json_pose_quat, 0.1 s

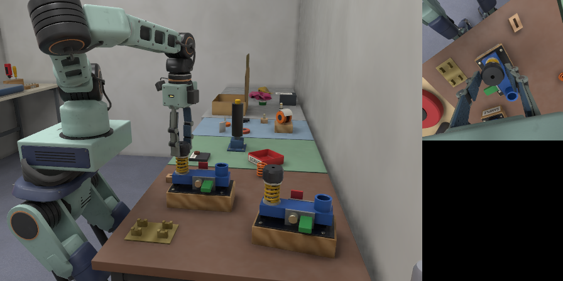R 308 22 174, -1 0 -100, 28 96 0, 58. Base. Camera 545 -907 483, -15 94 -29, 99 16 -1
{"arm": {"position": [0.308, 0.022, 0.174], "rotation": [0.004, -0.143, -0.990, 0.000], "gripper": 0.058}, "base": [0.000, 0.000, 0.000]}

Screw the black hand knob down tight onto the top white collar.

{"arm": {"position": [0.308, 0.023, 0.174], "rotation": [0.004, -0.122, -0.993, 0.000]}}
